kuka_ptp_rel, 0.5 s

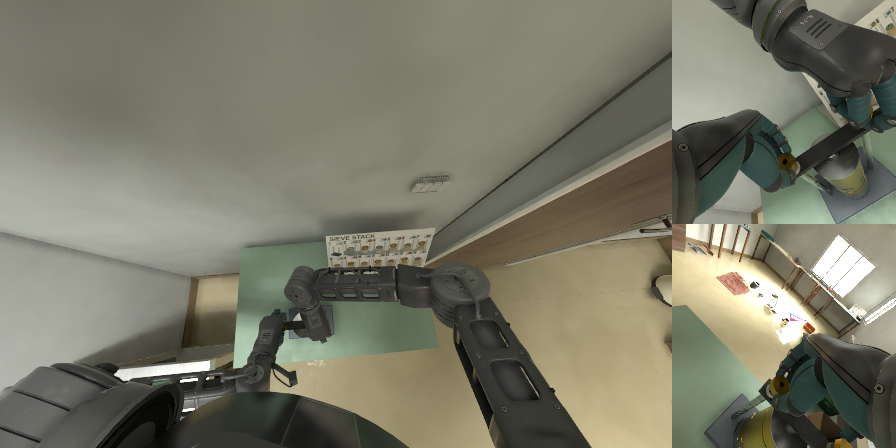R joints 56 -2 -113 88 91 -86 -118, 168 47 1065, -3 1 -100, -84 -54 2, 21, tips 14 28 124, 24 65 125, 6 62 124, -10 40 63. L joints -32 48 -61 131 -47 -80 99, 125 169 1068, 0 0 -100, -95 -30 -1, 23, tips 16 -28 124, 23 -66 125, 6 -67 124, -10 -40 65. Torso joints 709. Base. Head 14 69. Camera 214 14 1847, 35 9 -93, 25 -97 0

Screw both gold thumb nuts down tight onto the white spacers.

R: PTP_REL {A1 -3.65, A2 13.65, A3 6.44, A4 8.57, A5 -1.70, A6 16.24, A7 26.54}
R: GRIP(6.7)
R: SET_thumb({thumb_x 0.4, thumb_y -6.8, thumb_z 2.0})
R: SET_index({index_x 0.4, index_y 4.2, index_z 0.6})
R: SET_middle({middle_x 0.1, middle_y 3.3, middle_z 0.6})
R: SET_ring({ring_x 0.0, ring_y 0.0, ring_z -3.8})
L: PTP_REL {A1 7.76, A2 16.44, A3 -4.78, A4 2.78, A5 4.74, A6 25.92, A7 -18.75}
L: GRIP(7.0)
L: SET_thumb({thumb_x -1.0, thumb_y -2.1, thumb_z -0.7})
L: SET_index({index_x -0.6, index_y 2.1, index_z -0.5})
L: SET_middle({middle_x -0.7, middle_y 3.3, middle_z -0.7})
L: SET_ring({ring_x 0.0, ring_y -0.1, ring_z -4.3})
SET_torso({t1 -0.8})
